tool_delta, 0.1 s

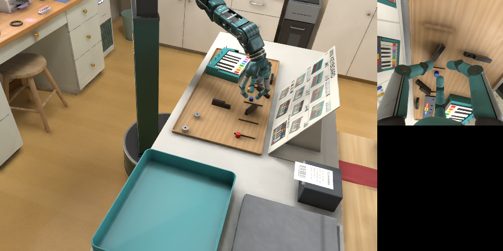R 302 708 1036, 0 100 1, -79 -1 61, 34, tips 0 -25 152, 22 13 152, -22 12 153. Base. Camera 1575, 5 65 76, 100 -7 0

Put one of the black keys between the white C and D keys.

R513489517502501508501t500500501i500501500m500501500 B500500500
